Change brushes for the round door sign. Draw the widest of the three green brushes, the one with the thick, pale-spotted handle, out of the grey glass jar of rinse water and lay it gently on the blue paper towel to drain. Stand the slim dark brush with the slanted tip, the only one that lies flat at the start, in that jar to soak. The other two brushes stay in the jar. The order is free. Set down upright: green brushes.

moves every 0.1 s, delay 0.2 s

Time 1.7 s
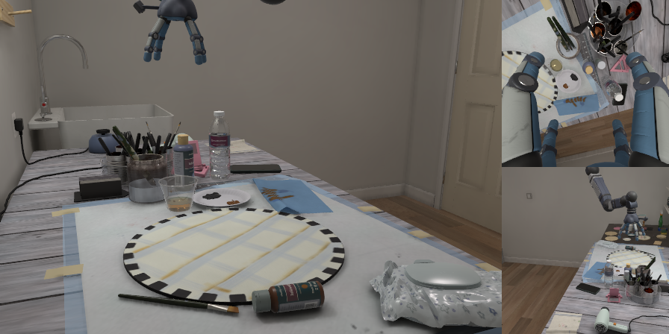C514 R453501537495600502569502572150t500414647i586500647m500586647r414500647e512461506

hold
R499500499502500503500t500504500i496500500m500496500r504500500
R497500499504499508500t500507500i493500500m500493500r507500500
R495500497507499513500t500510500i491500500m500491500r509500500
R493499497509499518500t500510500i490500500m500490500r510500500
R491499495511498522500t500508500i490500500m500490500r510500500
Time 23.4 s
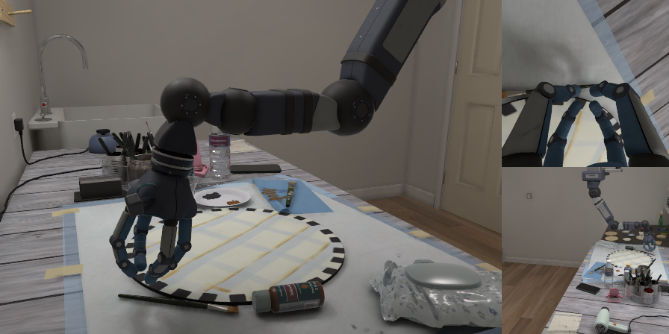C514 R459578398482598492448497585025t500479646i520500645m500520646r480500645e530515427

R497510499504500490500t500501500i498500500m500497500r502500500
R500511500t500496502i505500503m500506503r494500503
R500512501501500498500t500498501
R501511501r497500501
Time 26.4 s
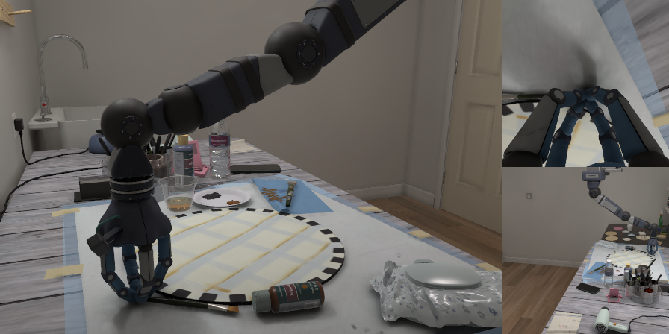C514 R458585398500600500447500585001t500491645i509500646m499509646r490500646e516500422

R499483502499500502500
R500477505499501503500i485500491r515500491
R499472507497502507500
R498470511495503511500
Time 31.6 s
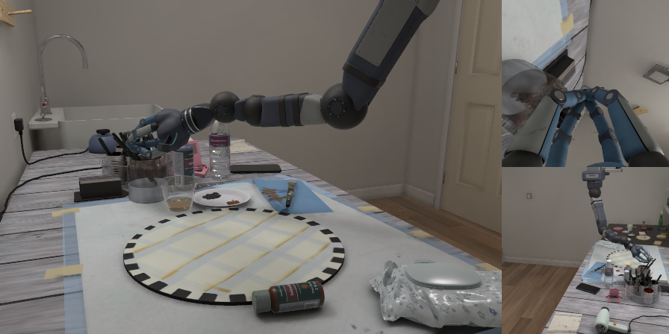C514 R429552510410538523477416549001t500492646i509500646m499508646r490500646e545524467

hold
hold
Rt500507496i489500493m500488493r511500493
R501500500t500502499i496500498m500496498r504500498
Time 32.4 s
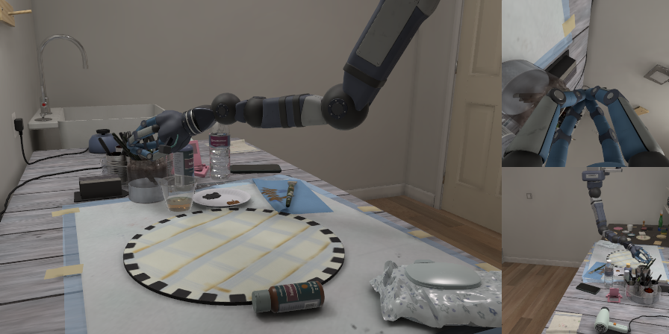C514 R430552510411538523477416549004t500490646i510500647m500510647r489500647e546524467

R512488497500500499500t500491500i509500500m500509500r492500500
R515483497500500498500t500489500i511500500m500511500r489500500
R517478496499500496500t500489500i512500500m500512500r488500500
R518473495498500493500t500489500i512500500m500512500r488500500
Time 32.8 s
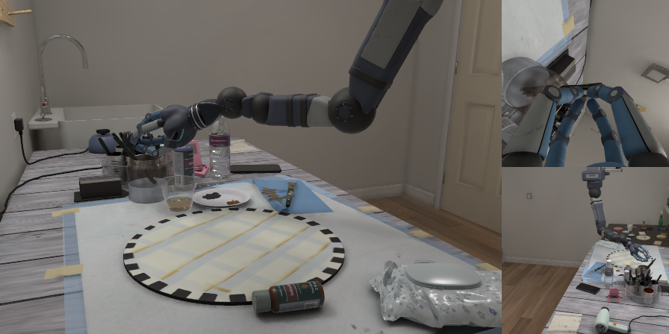C514 R435547509411539523476416549021t500481646i518500646m500518646r482500646e550526465

R518470495497500491500t500489500i512500500m500512500r488500500
R517469495497500491500t500490500i511500500m500511500r489500500
R515474497498500492500
R511481498499500493500
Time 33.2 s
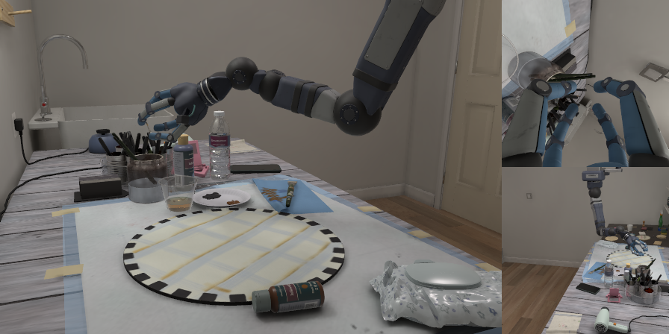C514 R443536506416550522467422552049t500467646i532500646m500532646r468500646e551526466

R506489500
hold
hold
hold
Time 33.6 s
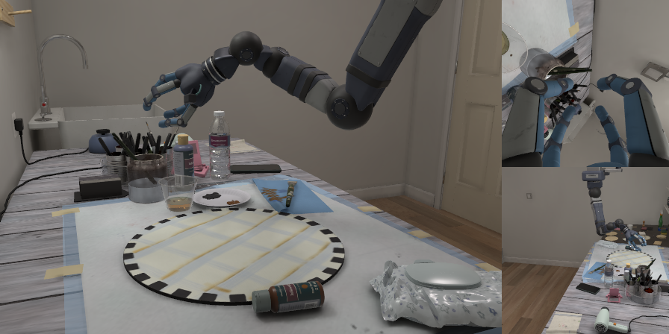C514 R446530506419555522462424553056t500464646i536500646m500536646r464500646e548524470

hold
hold
hold
hold
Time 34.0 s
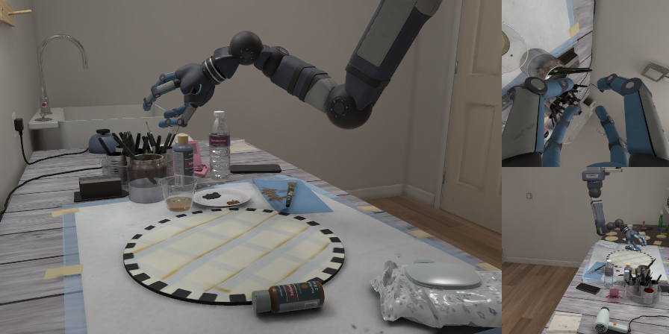C514 R446530506419555521462424553056t500464646i536500646m500536646r464500646e548524470

hold
hold
hold
hold
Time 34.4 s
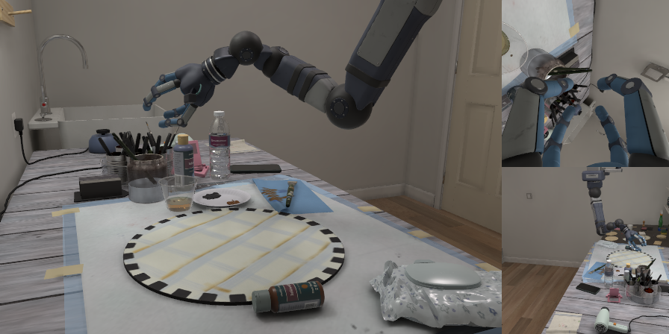C514 R446530506419555521462424553056t500464646i536500646m500536646r464500646e548524470

done
